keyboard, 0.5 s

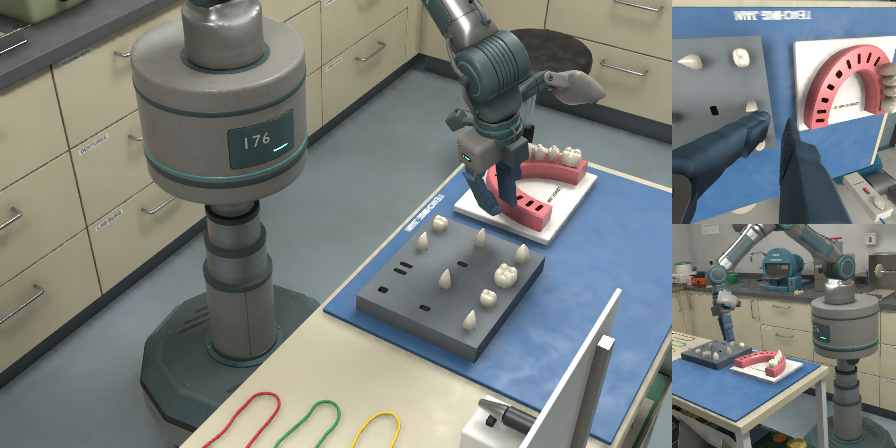R 256 774 1065, 21 97 14, 81 -25 53, 19. Base. Camera 1767, 0 61 79, 100 0 0

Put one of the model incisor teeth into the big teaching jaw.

> a21 f2 s67 e21 j1
